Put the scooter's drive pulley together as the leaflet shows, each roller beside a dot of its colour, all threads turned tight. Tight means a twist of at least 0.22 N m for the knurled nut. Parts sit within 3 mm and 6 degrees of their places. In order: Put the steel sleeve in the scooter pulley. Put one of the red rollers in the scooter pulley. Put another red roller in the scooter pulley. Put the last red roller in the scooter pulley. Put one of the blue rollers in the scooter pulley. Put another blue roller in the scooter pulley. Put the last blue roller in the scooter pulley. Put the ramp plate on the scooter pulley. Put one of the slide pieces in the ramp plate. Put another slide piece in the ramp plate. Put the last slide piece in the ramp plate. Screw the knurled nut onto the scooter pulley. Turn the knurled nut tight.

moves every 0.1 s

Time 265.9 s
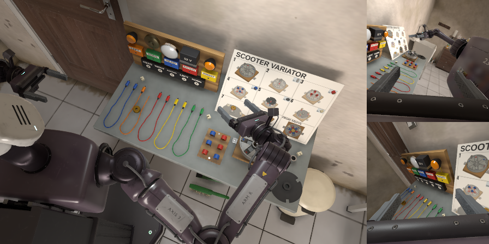C565 R540706362450529582586532540110e514687249 L388693372595507470473469409110e288725333

R499499499 L499500499
R499497499 L499497499
R499491499e500493500 L499492499e500492500
R499484499e500484500 L498485499e500484499
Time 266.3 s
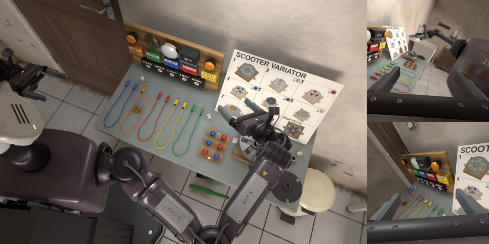C565 R540703362450529582586533540110e514686249 L388691372595507470473469409110e288724334

R499478499e500479500 L498479499e500479500
R498474499e500479500 L499474498e500479503
R499476499e500481500 L499476499e500480503
R499481499e501482501 L499481499e500482500
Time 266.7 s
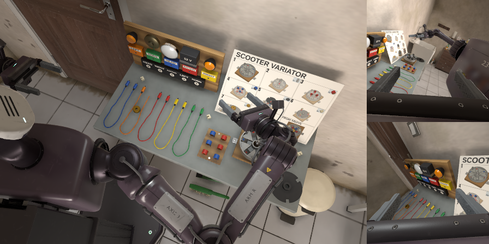C565 R540693362451529582586532540110e514677249 L388680372595507470473469409110e288714334

R499480499e501481501 L499481499e501482500
R499479499e500480500 L499480499e501481500
R499480499e500480500 L498481499e500480499
R498481499e500481500 L498481499e499480499
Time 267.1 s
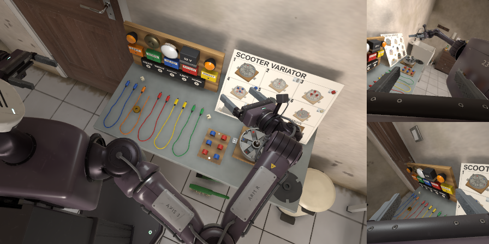C565 R540684362450529582586533540110e514668249 L388672372595507470473469409110e288706334

R499480499e500482500 L499481499e500481500
R499481499e500482501 L499482498e500481500
R499482499e500481501 L499483498e500481499
R499486499e500482500 L498486499e499481497
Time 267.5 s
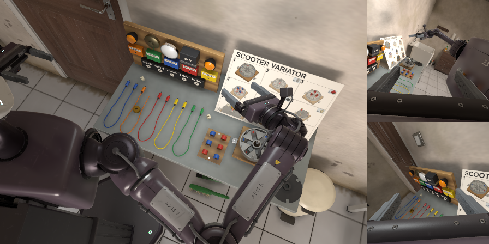C565 R540677362450529582586533540110e514660249 L388664372595507470473469409110e288698334

R499492499e500490500 L498493499e500489498
Le500497500
hold
hold
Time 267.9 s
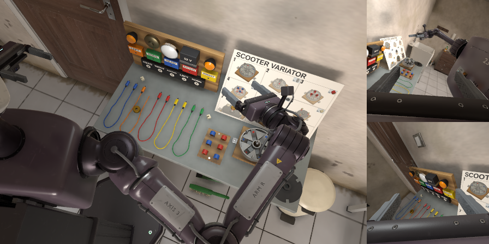C565 R540676362450529582586532540110e514657249 L388663372595507470473469409110e288695333

hold
R498499498
B500497499
B499491495
B498484491
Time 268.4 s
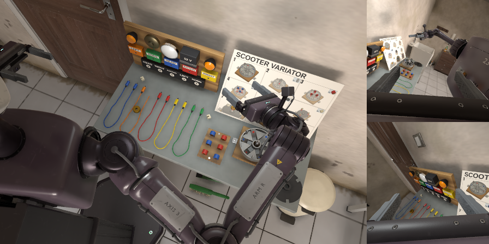C565 R541675361451529582586532540110e516657248 L389663372595507469473469409110e290695334

B497477488
B496470484
B495464481
B494459478
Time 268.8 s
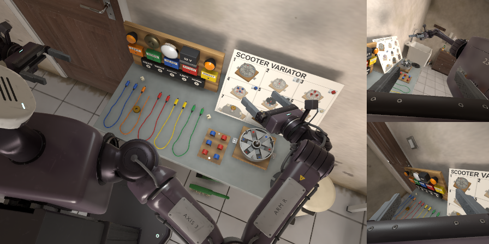C565 R557676351455529584588532536110e526657239 L406663369593507465468469410110e305695336

B494454475
B493449472
B492446471
B492443470
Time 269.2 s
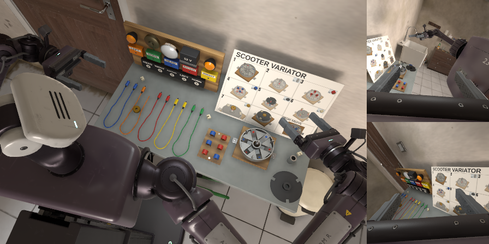C565 R583676332462529588590532528110e543657224 L435663363590507457461469413110e331695338

B492441468
B491439467
B491439467
B491440468
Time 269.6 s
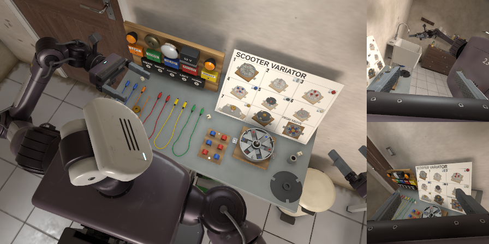C565 R614676306471529591593533519110e562657203 L469663352585507448452469418110e362695338

B492441468
B492443469
B492446471
B493450473
